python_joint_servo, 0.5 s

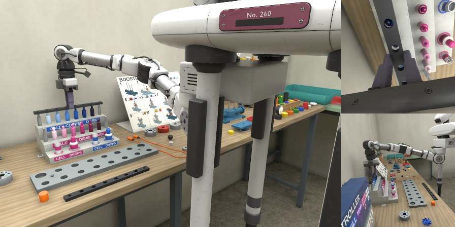R joints 21 108 -88 61 -75 100 -41, 857 124 1025, -1 1 -100, -99 12 1, 21. Torso joints 588. Base. Camera -190 576 1292, 67 -69 -28, -72 -69 0
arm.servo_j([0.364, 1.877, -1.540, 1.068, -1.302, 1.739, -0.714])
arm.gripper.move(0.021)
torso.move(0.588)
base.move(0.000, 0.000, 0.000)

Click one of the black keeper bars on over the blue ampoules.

arm.servo_j([0.374, 1.856, -1.551, 1.097, -1.313, 1.714, -0.701])
arm.gripper.move(0.000)
